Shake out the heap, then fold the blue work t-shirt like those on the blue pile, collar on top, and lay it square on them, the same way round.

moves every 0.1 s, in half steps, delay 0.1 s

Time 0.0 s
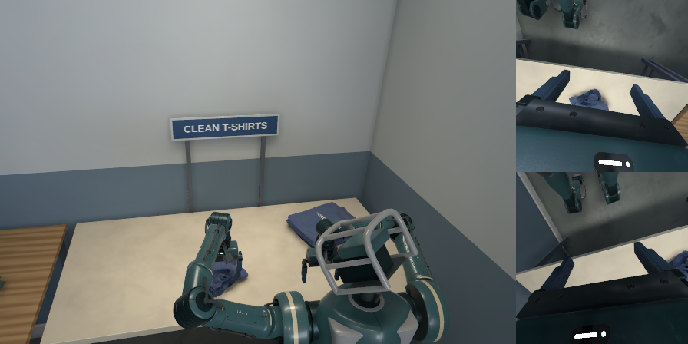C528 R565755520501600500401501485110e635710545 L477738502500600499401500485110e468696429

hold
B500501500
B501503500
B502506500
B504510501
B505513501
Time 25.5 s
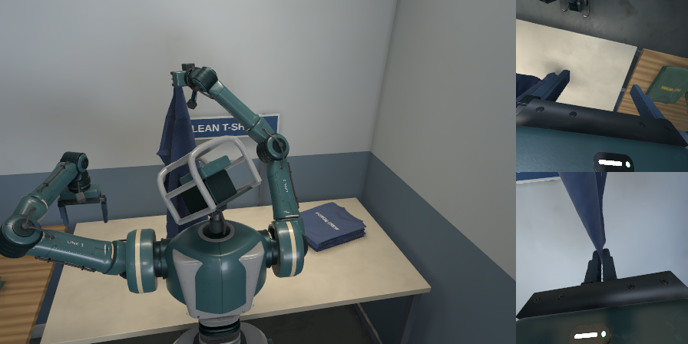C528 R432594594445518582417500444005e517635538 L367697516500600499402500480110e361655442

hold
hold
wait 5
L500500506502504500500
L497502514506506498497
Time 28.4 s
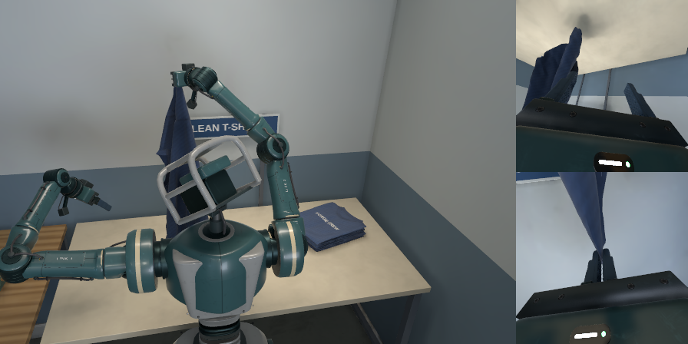C528 R432594594445518582417500444005e517635538 L364705557535577554415503552087e344688456

L511508535515518485500
L513508535515520485500
L517508535515520485500
L517508535515520485496
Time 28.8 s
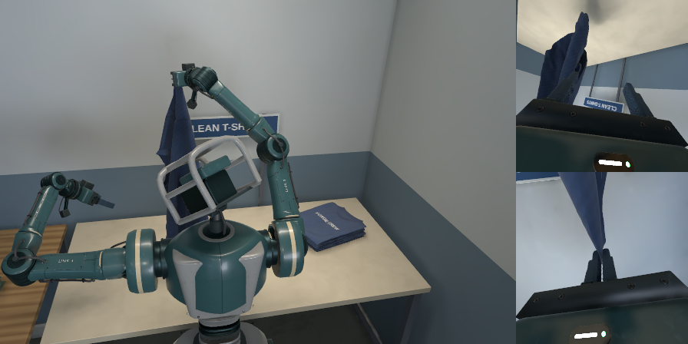C528 R432594594445518582417500444005e517635538 L367707565552565555424506565082e343698464

L519508534515520485500
L521508534515520485497
L521508534515520487500
L523508534515518487500
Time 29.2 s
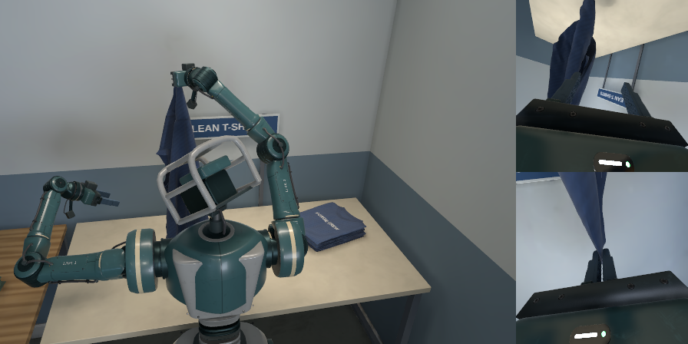C528 R432594594445518582417500444005e517635538 L371709572567552552436505577075e343709474

L524508532515518485500
L524508530515520485496
L522508528515518487500
L520508526513514489500
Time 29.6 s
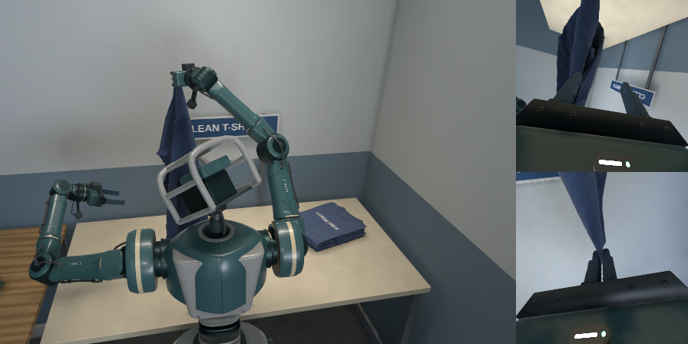C528 R432594594445518582417500444005e517635538 L376711579579539547448502586071e346718484

L517506519509510491500
L511502511504508494500
L506500504502504496500
hold
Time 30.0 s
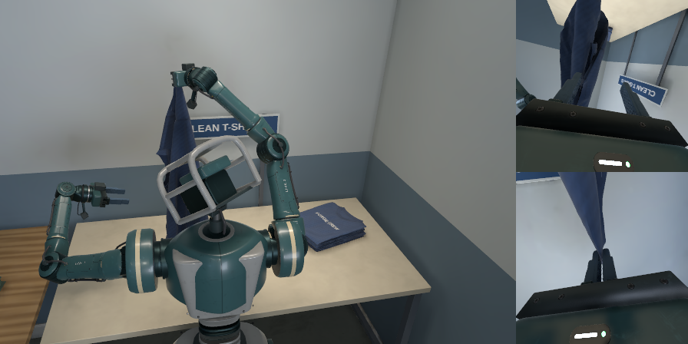C528 R432594594445518582417500444005e517635538 L380712583585531543455500589071e350722491

L500502500500500500500
hold
L500500500500500500497
L506496500500502500500
L514492499502502498497
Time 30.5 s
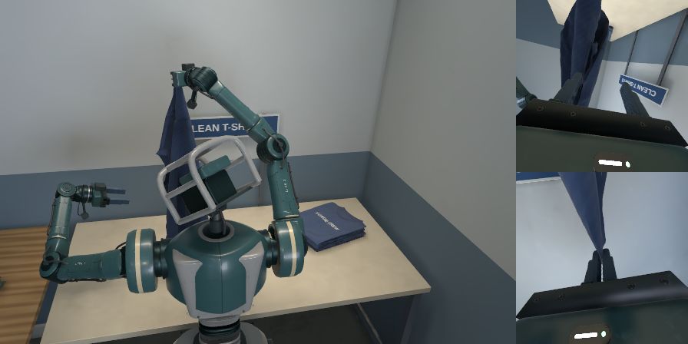C528 R432594594445518582417500444005e517635538 L380712583585531542455500589068e350723492

L522488500502504496500
L530484498502506496495
L536478499502508496500
L540476499502508494495
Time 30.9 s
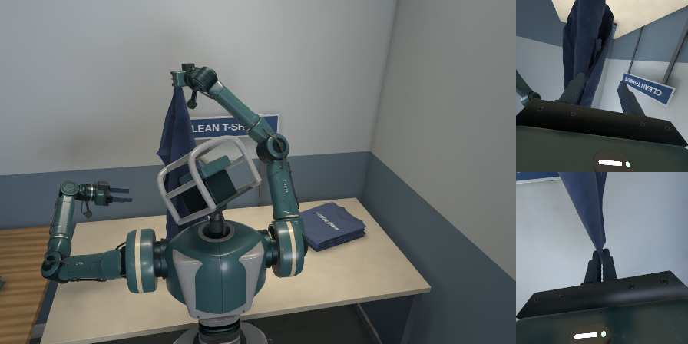C528 R432594594445518582417500444005e517635538 L384709582587528540458500591060e350724493

L544476499502508494500
L542476499502508494497
L538476499502508494500
L534480501502508496500
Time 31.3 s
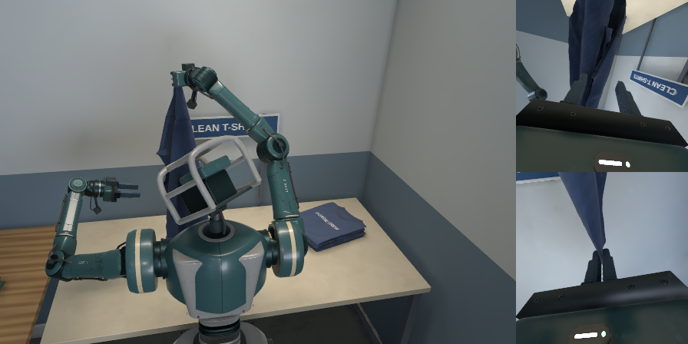C528 R432594594445518582417500444005e517635538 L393704582590524535464500593052e352725496

L526486500502506496500
L518490499
L508496499500502498500
L502498498500502500497
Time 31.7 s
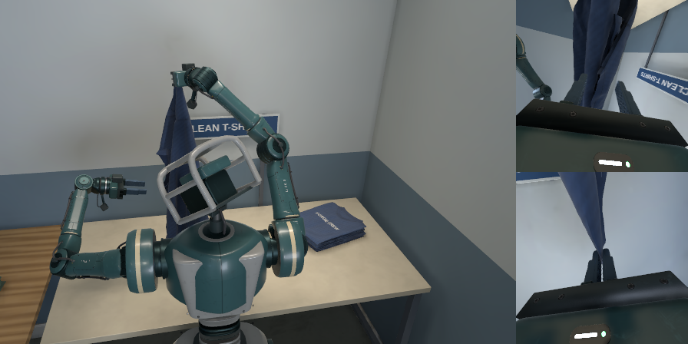C528 R432594594445518582417500444005e517635538 L399701582592521532468500595052e354725499

hold
hold
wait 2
L504502502500498500500
L510502505
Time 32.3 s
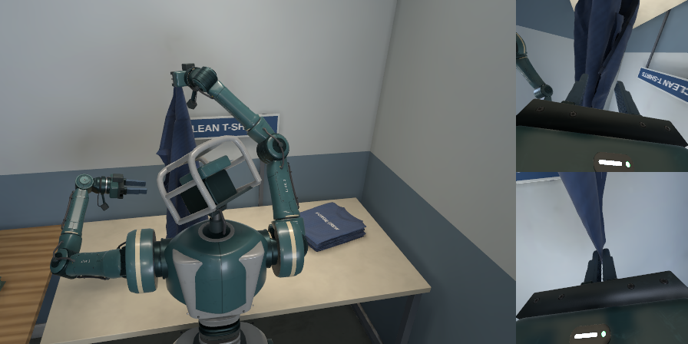C528 R432594594445518582417500444005e517635538 L400700582593521531468500595049e354725500

L517504507500498500500
L525504508500496500496
L531506510
L533506513500496500500
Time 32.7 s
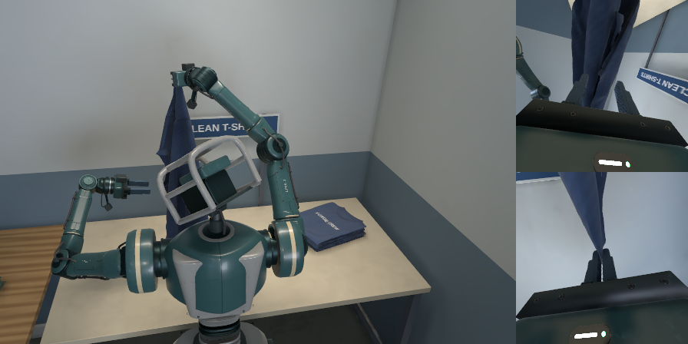C528 R432594594445518582417500444005e517635538 L403701583592521533466500594045e354726500

L533504513500494498500e502504502
L533506511500494500496
L529504510500496500500
L525504510
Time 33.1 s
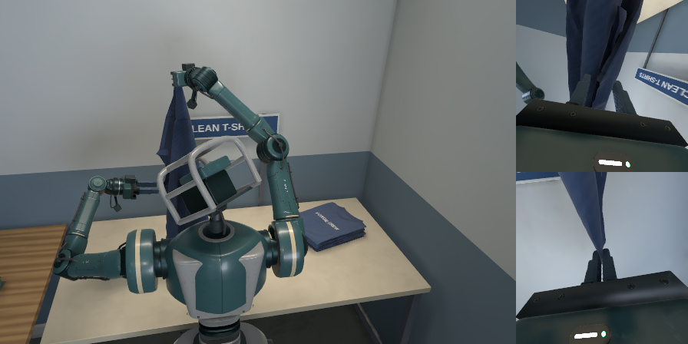C528 R432594594445518582417500444005e517635538 L410703586591521536463500593041e355728501

L519504508500498500500
L514502505
L506502500500498500500
L502500500
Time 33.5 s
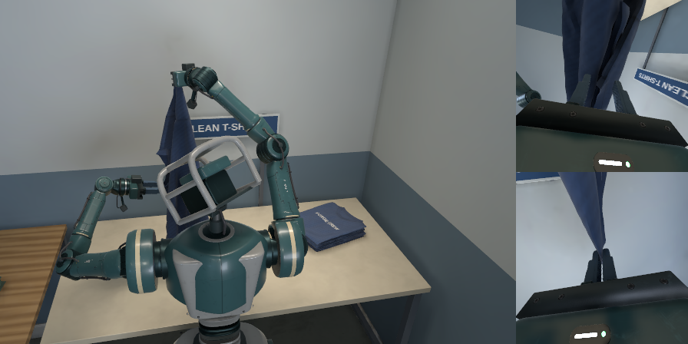C528 R432594594445518582417500444005e517635538 L415703588590521537462500592041e356729502

hold
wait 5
L502498500
L504496502
L506496502
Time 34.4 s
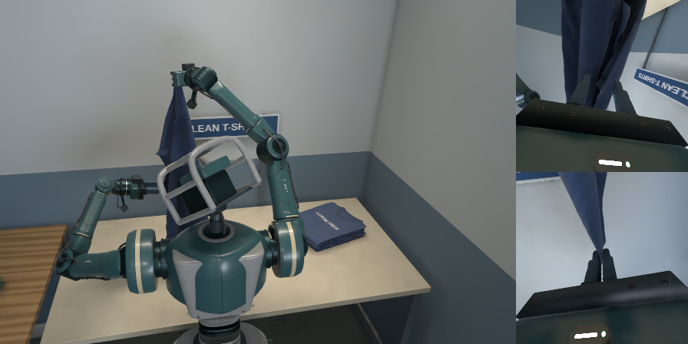C528 R432594594445518582417500444005e517635538 L415703588590521538461500592041e356729502

L506496502
hold
hold
L500500500500500500487
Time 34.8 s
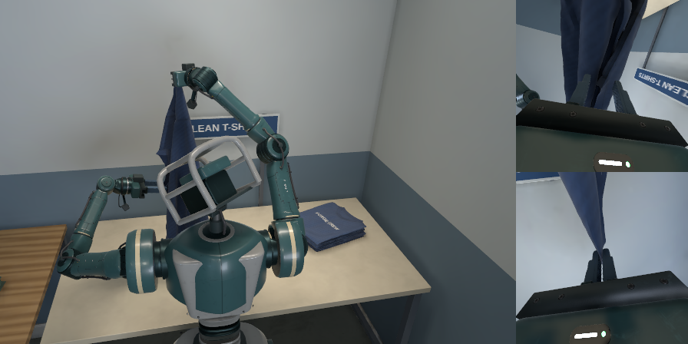C528 R432594594445518582417500444005e517635538 L416702588590521538461500592041e357728503

hold
hold
hold
L500500498500500500486
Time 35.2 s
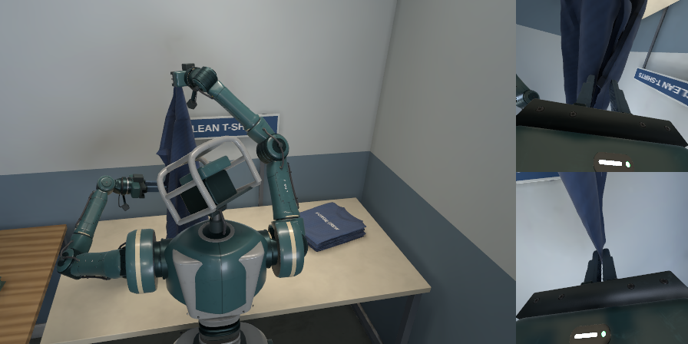C528 R432594594445518582417500444005e517635538 L416702588590521538461500592028e357728503

hold
hold
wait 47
L500500500500500500493
L500500500500500500493
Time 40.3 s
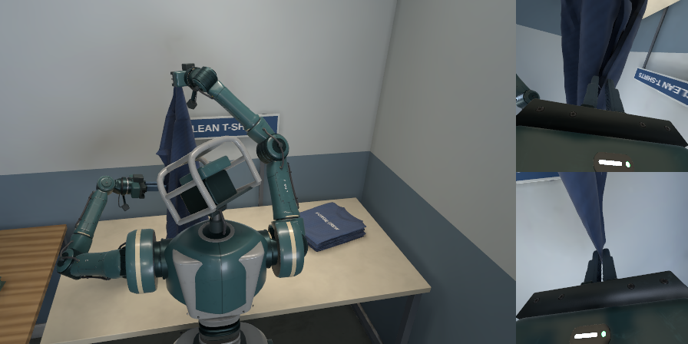C528 R432594594445518582417500444005e517635538 L416702588590521538461500592014e357728503

L500500500500500500493
hold
L500500500500500500495
hold
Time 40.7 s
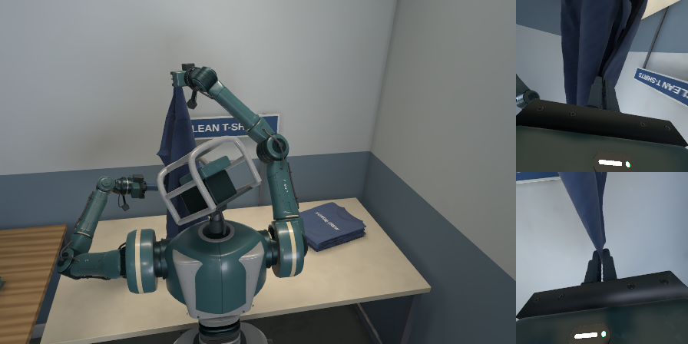C528 R432594594445518582417500444005e517635538 L416702588590521538461500592002e357728503

hold
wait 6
R508504505 L498492498
R515510511 L496484494500496500500
R526514522502502500500 L495474490500494500500
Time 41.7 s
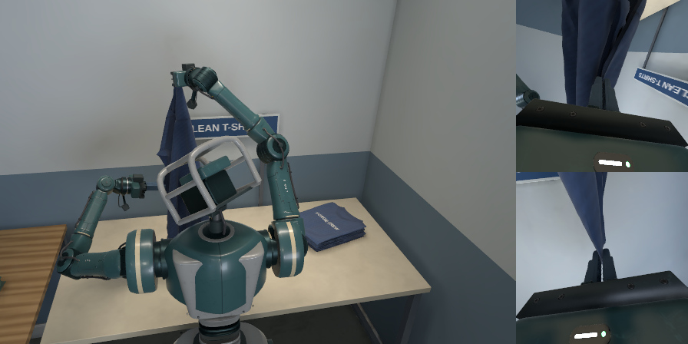C528 R432594594445518582417500444005e517635539 L416702588590521538461500592002e357728503

R532520527 L493466487500492500500
R540524531502504502500 L493458485502492498500
R545526536 L493452481502490498500
R547528538500504500500 L495450482500490500500
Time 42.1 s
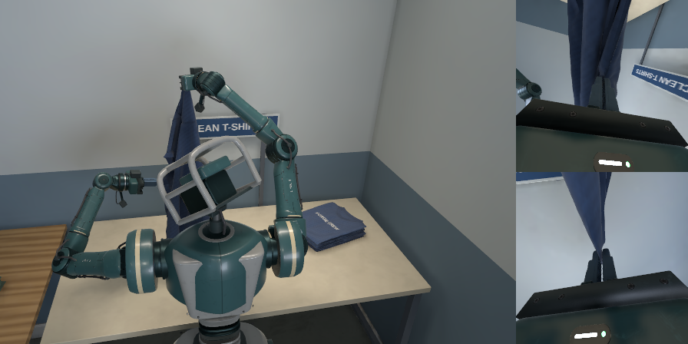C528 R439598600447516583416500446005e526638544 L415695585588521543456500590002e354725501

R547526538500504500500 L495448484500488500500e483468487
R545526540502504500500 L497450484500488500500
R545526540502504500500 L499450482500490500500
R547526540502504500500 L501450482500490498500
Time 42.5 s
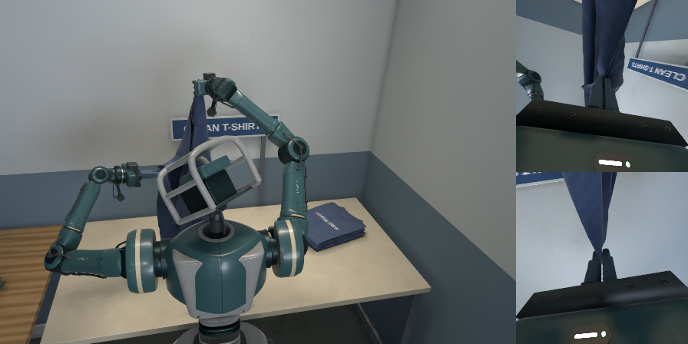C528 R449604608449515585414500448005e536642549 L414684582584521551448500586002e351719498

R547524540502504502500 L501450484502490498500
R547524540500504502500 L501450484502490500500
R547524540500504500500 L501448484500488500500
R547524540502504500500 L505448484500488498500
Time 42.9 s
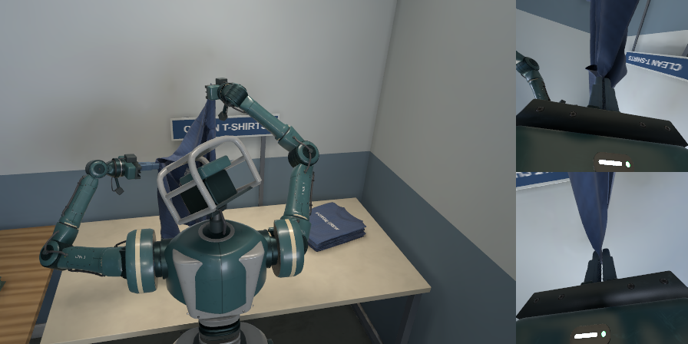C528 R460610617452514586413500451005e544647552 L414673578580520557442500581002e349714497

R547524540502504500500 L507448485502490498500
R547524540500504500500 L511450485502490500500
R545522540 L515448487500490500500
R547522540500504500500 L519448487500490498500
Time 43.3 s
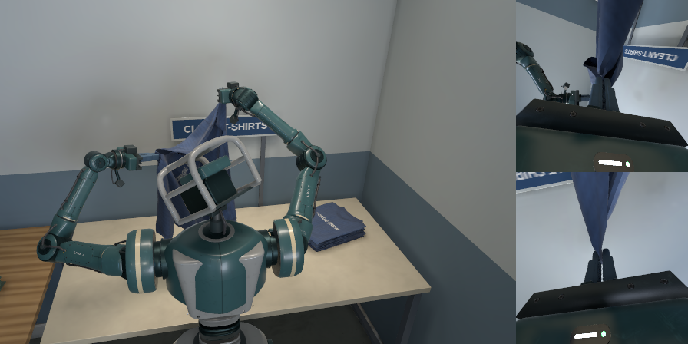C528 R470615625454513588411500454005e552652554 L415662575575519563435499576002e348707498

R549522542500504500500 L523448488502490498500
R547522542500504500500 L527448488502490498500
R547520542 L529448488500490498500
R547522542500504500500 L531446488500488498500
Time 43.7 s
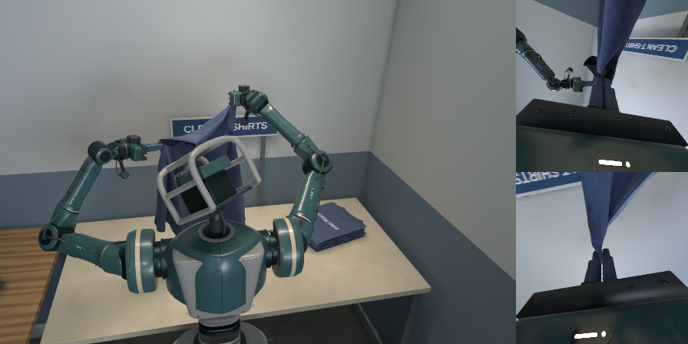C528 R480620634456513589410500456005e557657555 L420650572570518569430500571002e349700503

R547520542 L533446491502488500500
R547520542500504500500 L535446491502490500500
R545518542 L537448491502490498500
R543518539500504500500 L535452491502490498500e522446522
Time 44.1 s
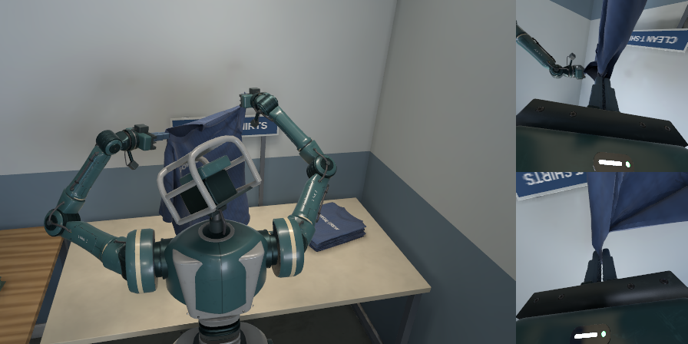C528 R490625643458514590409500458005e561661556 L427639570564518575424500565002e353690509

R538514533 L531458492500492498500e519452516
R528510524 L525468494500494498500
R519506517 L516478495
R509506511500502498500 L506488496502498500500
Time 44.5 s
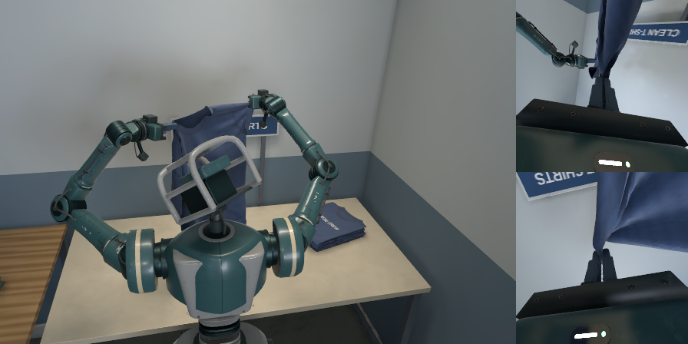C528 R498628651459514590409500459005e563664557 L434630569559517579420500560002e357680514

hold
hold
hold
hold
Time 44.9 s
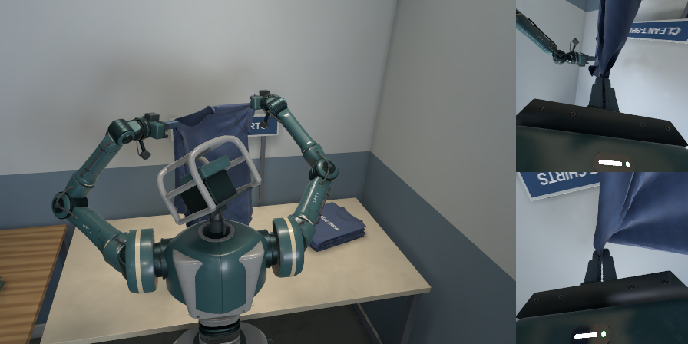C528 R500628652460514591408500460005e563664557 L435628568559517579420500560002e358678514

hold
hold
hold
hold
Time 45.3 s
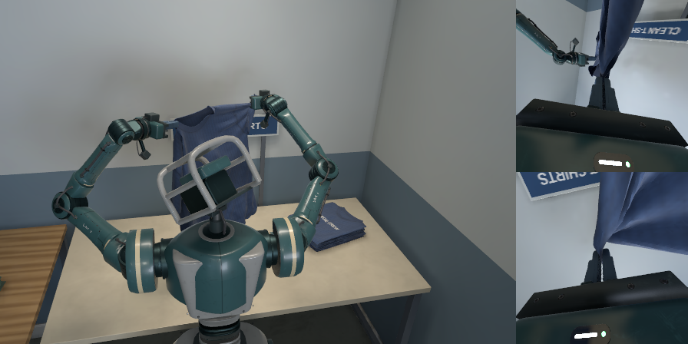C528 R500628652460514591408500460005e563664557 L435628568559517579420500560002e358678514

hold
hold
hold
hold
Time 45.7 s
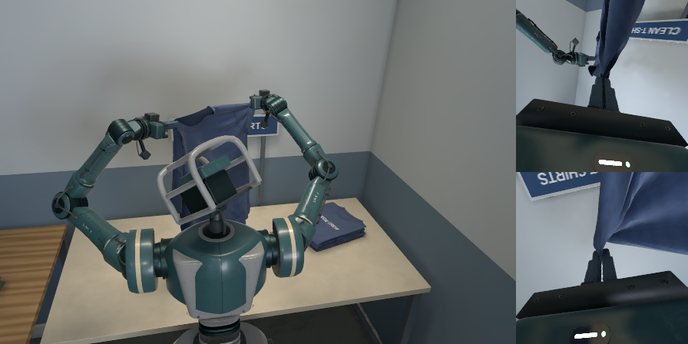C528 R500628652460514591408500460005e563664557 L435628568559517579420500560002e358678514

hold
hold
hold
hold
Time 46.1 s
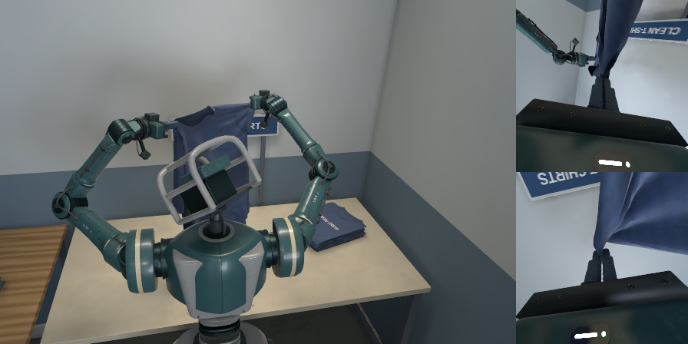C528 R500628652460514591408500460005e563664557 L435628568559517579420500560002e358678514

hold
hold
hold
hold
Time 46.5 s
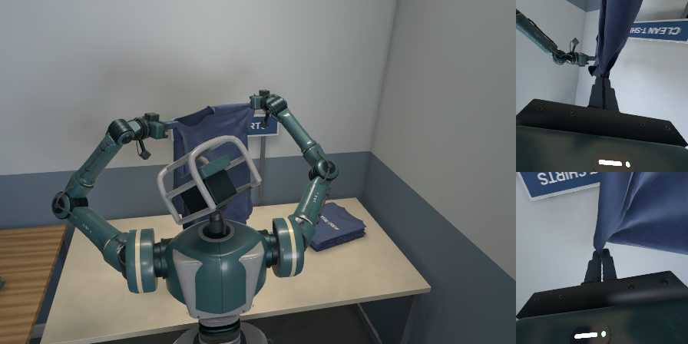C528 R500628652460514591408500460005e563664557 L435628568559517579420500560002e358678514

hold
hold
hold
hold
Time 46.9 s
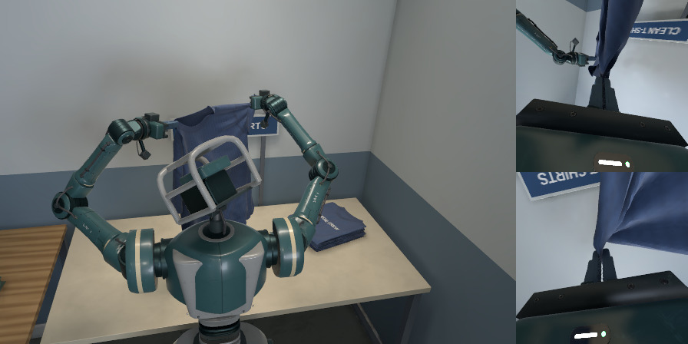C528 R500628652460514591408500460005e563664557 L435628568559517579420500560002e358678514

hold
hold
hold
hold
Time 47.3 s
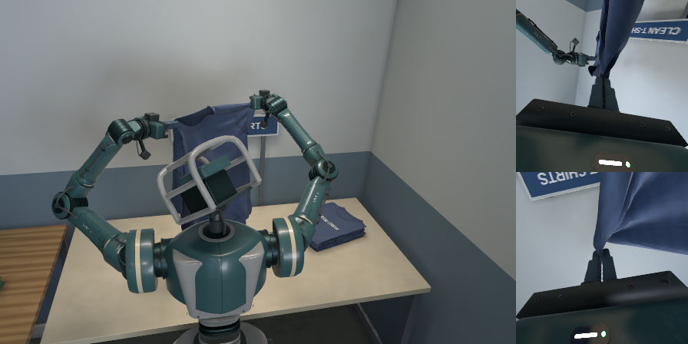C528 R500628652460514591408500460005e563664557 L435628568559517579420500560002e358678514

hold
hold
hold
hold
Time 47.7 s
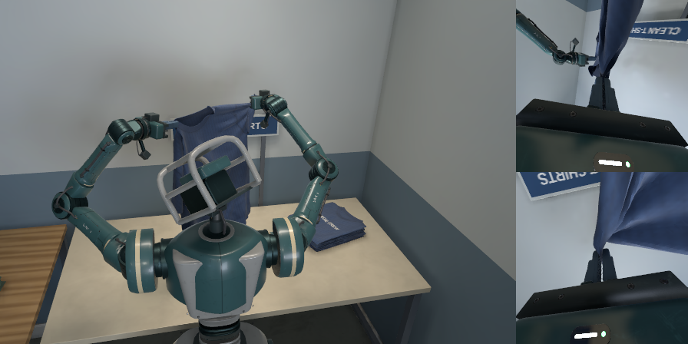C528 R500628652460514591408500460005e563664557 L435628568559517579420500560002e358678514

hold
hold
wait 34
R504502496500500500500 L492500505500498500500
R507504492500498500500 L483500513500496500500
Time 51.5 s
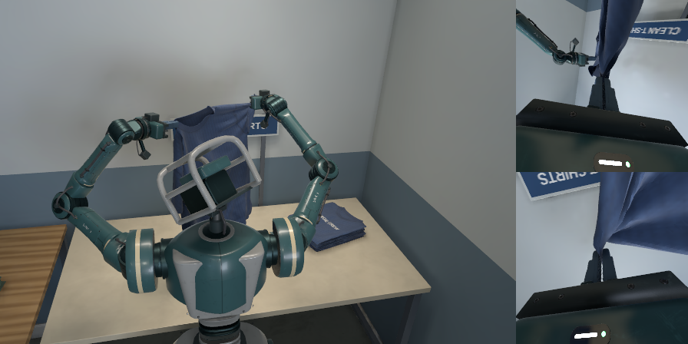C528 R500628652460514591409500460005e563664557 L435628569559517579420500560002e358678514

R509508487498496500500 L470502520500494500500
R512512481496494498500 L462502527500494498500
R512514477496492498500 L455502535502492498500
R510516473496490498500 L451500540502490500500
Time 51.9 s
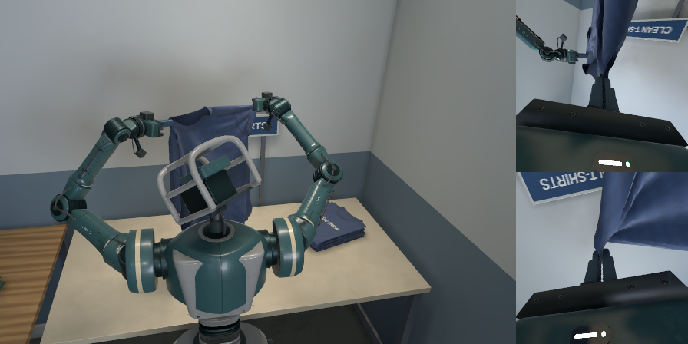C528 R502631648457516589410500456005e567666556 L429629574556517581417500556002e357680513

R510518471496490498500 L451500542500488500500
R510518469496490498500 L452502544500490498500
R506518468496490498500 L454504547500490498500
R504518468496490498500 L454504549500488500500
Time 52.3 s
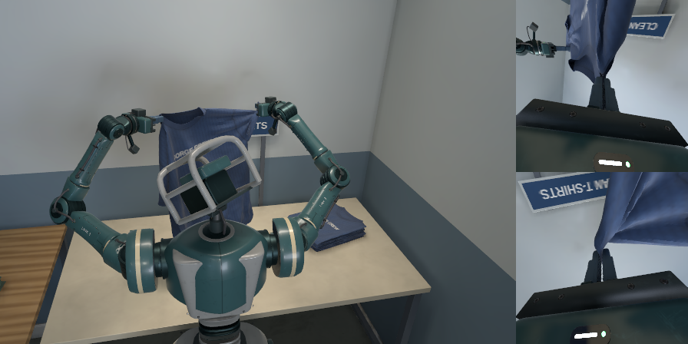C528 R504634642451519585413500450005e573669553 L418629583550516585414500550002e356682513

R503518466496490498500 L458502549502488500500
R501518462496490496500 L460502549502490500500
R497518462496490496500 L460502551502490498500
R495518461496490498500 L458502553502488498500
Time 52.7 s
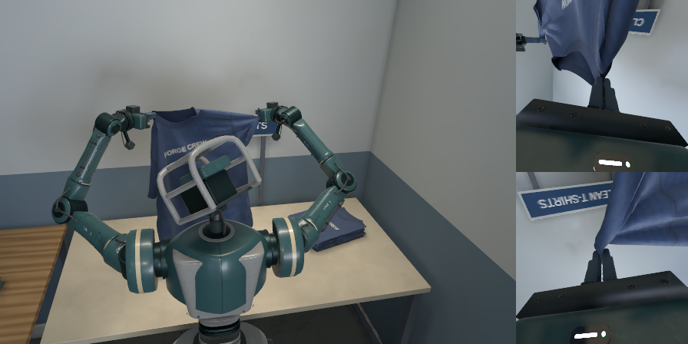C528 R504638634445522581417500444005e579672550 L409630594543516589410500544002e357684514

R493520459496488498500 L462502553502488500500
R493520457496488496500 L468502556500488500500
R491518457496490496500 L472502556500488498500e515490517
R487520457496490496500 L475502558502490498500e513490513
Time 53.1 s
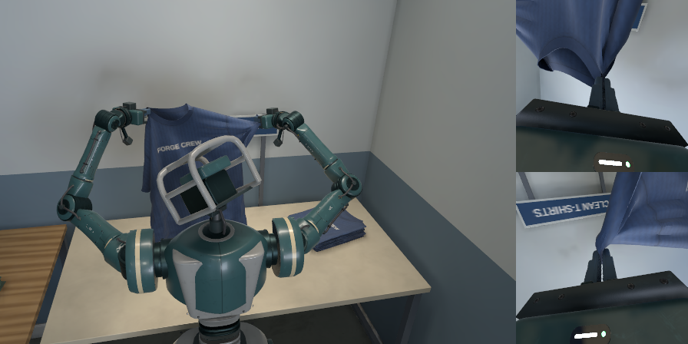C528 R503643625440526575422500437005e583674548 L402631607536516592407500536002e359684518

R483520457496488498500 L475502560502488500500e519492519
R479520454494488498500 L479502561502488500500
R477520454496488496500 L481502561502488498500
R471520454496488496500 L481504561502488500500
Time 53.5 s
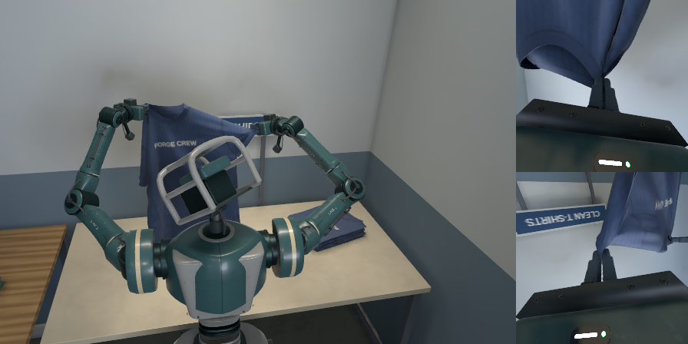C528 R499647615434529570427500431005e586676545 L397631620528514595404500529002e363682522

R468520453496488496500 L483502561502488500500
R465520455496488496500 L485502561502488498500
R463522457496488496500e500494498 L489504559502488498500
R459522457496488496500 L492504558502486500500
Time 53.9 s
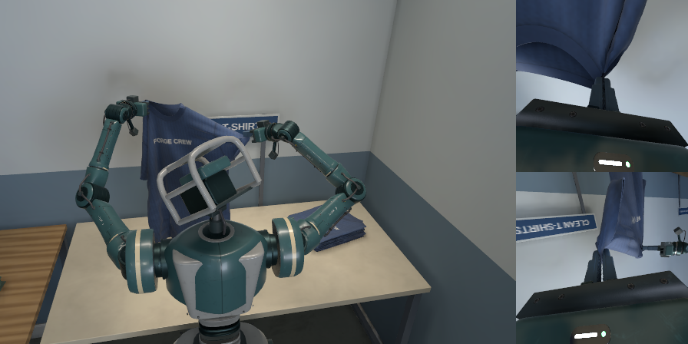C528 R491652605430533563433500425005e586676545 L394632634521513597402500521002e370679528

R457520457496488496500 L496502556502486500500
R455522458496488496500 L502502554500488500500
R457520465496488496500 L504504550500490500500
R460516469496490496500 L505502542502490500500
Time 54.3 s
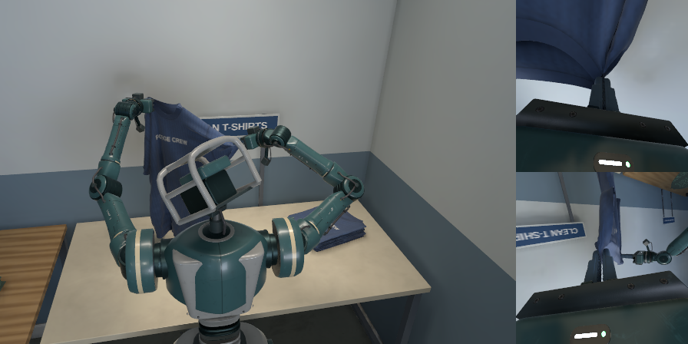C528 R482656596426537556440500420005e585675546 L394633646512513598401500512002e380675534

R468512475498492496500 L504502532502492500500
R477508482 L502500520502494498500
R489504491 L501498510
R496500498500498500500 L502500504500498500500
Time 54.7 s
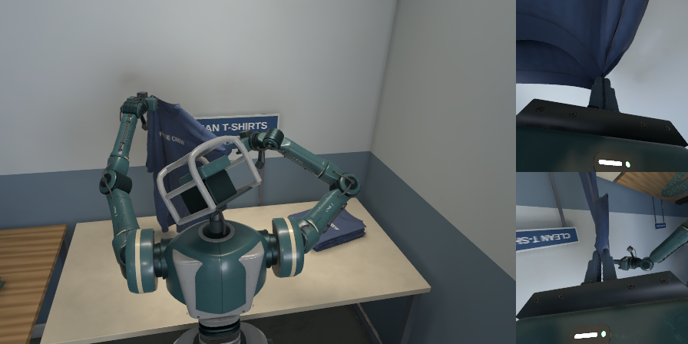C528 R476659592424539552443500418005e582674549 L394633652507512599400500507002e387672537

hold
L500500500
hold
hold
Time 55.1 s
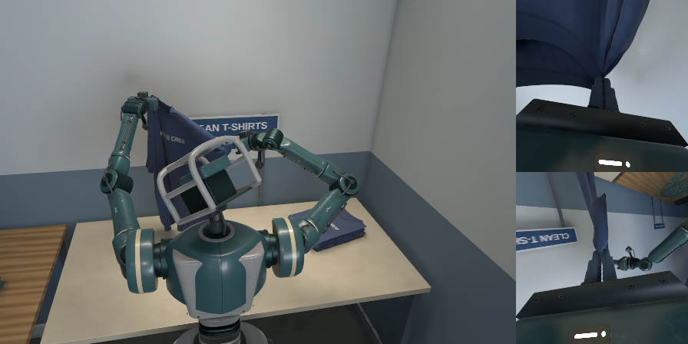C528 R475659592424539552444500417005e581674549 L394634652507512599400500507002e388672538

R502500498
hold
hold
hold
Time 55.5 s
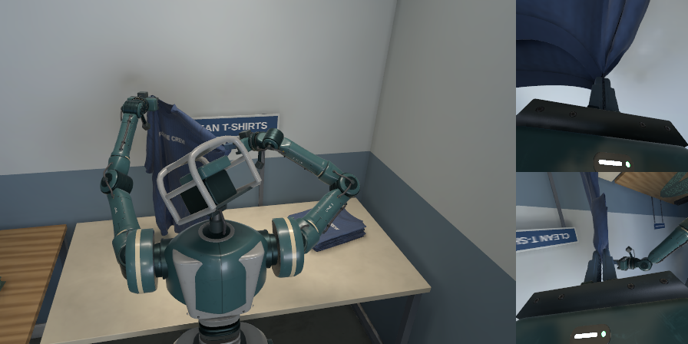C528 R476659592424539552444500417005e582674549 L394633652507512599400500507002e388672538

hold
hold
hold
hold
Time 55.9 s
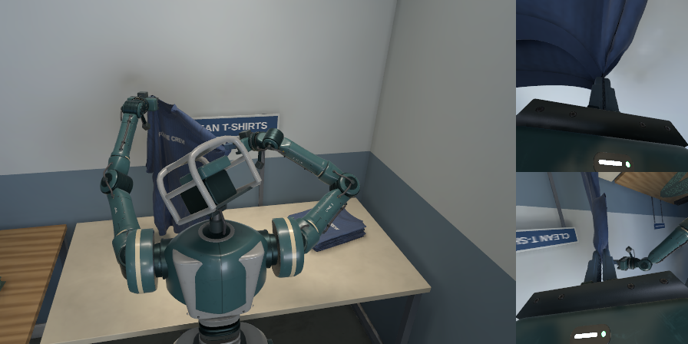C528 R476659592424539552444500417005e582674549 L394633652507512599400500507002e388672538

hold
hold
hold
hold
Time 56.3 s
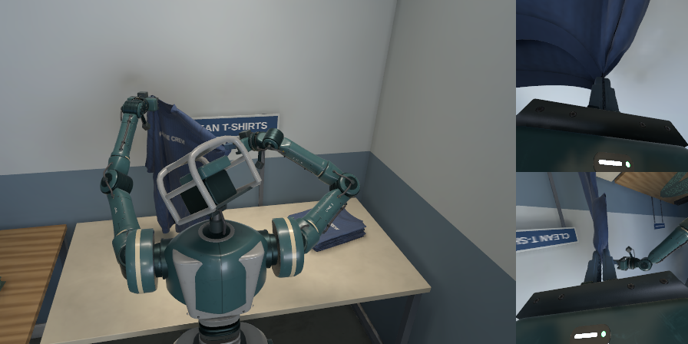C528 R476659592424539552444500417005e582674549 L394634652507512599400500507002e388672538

hold
hold
hold
hold
